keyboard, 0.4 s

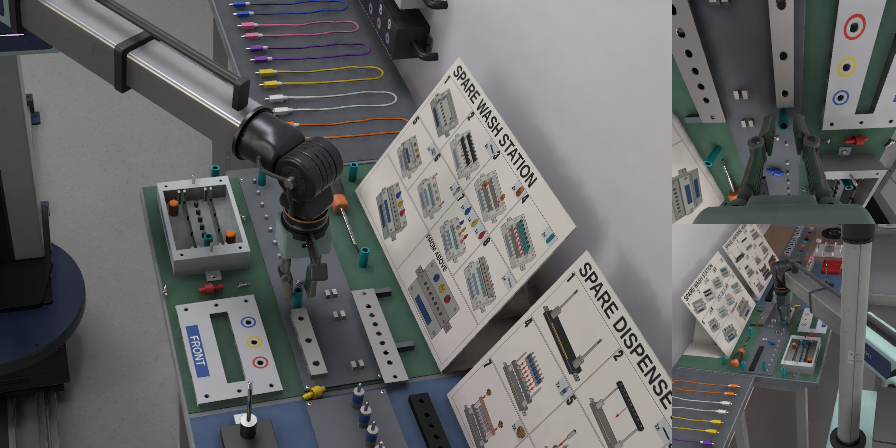R 40 1088 1082, 0 100 0, -96 0 -26, 24. Base. Camera 1137, 6 66 75, 100 -9 0

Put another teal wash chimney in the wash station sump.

> x15
